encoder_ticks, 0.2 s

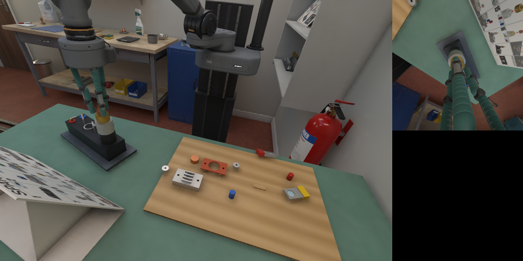R joints 26 1 45 77 -19 68 -134, 599 -270 198, 1 0 -100, 100 -4 1, 32. Torso joints 889. Base. Camera 1008 124 507, -78 -16 -60, -26 96 8
2343,2061,2559,2919,1837,2827,528,32,889,0,0,2048

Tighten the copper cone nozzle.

2348,2053,2559,2918,1837,2828,484,14,889,0,0,2048
